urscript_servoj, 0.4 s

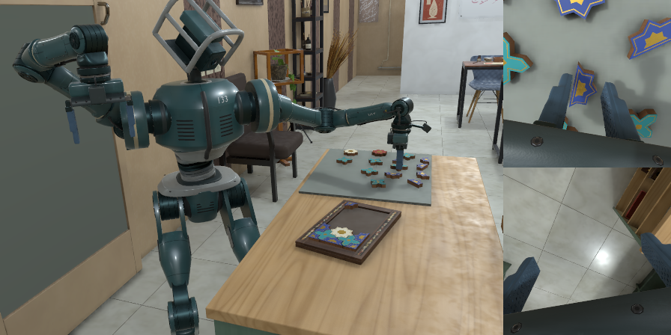R joints -25 134 46 93 -49 98 -147, 412 -290 1154, 0 0 -100, 0 100 0, 110. L joints -46 58 70 86 -114 105 16, 177 686 863, 1 1 -100, 77 -63 0, 33. Torso joints 330. Base. Camera 1427 -256 1384, -90 28 -32, 31 95 -5
servoj([-0.4329, 2.3451, 0.8094, 1.6267, -0.8620, 1.7151, -2.5580]) # right
rq_move(0) # right
servoj([-0.8114, 1.0136, 1.2131, 1.5027, -1.9842, 1.8296, 0.2740]) # left
rq_move(180) # left
set_torso([0.330])
set_base([0.000, 0.000, 0.0000])

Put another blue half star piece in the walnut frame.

servoj([-0.8102, 1.0046, 1.1917, 1.4962, -1.9915, 1.8031, 0.2706]) # left
